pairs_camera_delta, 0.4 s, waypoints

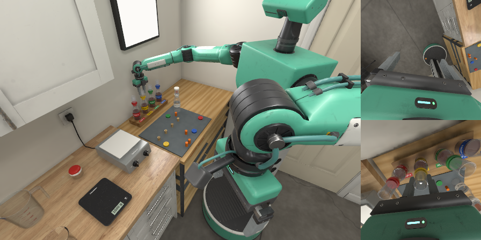R -298 -215 1378, 1 77 63, 64 -50 59, 33. L 103 155 350, 1 77 64, -30 -60 74, 110. Base. Camera 932, -1 -77 -64

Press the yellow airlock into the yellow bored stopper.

R: position x=+0 y=+0 z=+1 rotation rx=-0.1 ry=+0.0 rz=+0.0 grip=+12 | L: position x=+0 y=+0 z=+0 rotation rx=+0.1 ry=+0.0 rz=+0.1 | base forward=+0 left=+0 turn_left=+0.0
